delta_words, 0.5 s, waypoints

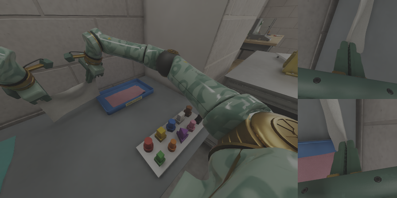R -309 249 458, -51 85 13, -70 -50 51, 2. L -414 250 313, -29 85 44, 69 50 -52, 2. Base. Camera 417, 0 63 77, 100 0 0

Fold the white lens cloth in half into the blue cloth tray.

R right 1 up 2 away 7 tipaway 1 tipleft 1 close 2 L right 2 up 1 away 4 tipaway 1 ccw 1 tipleft 1 close 2 B500500500
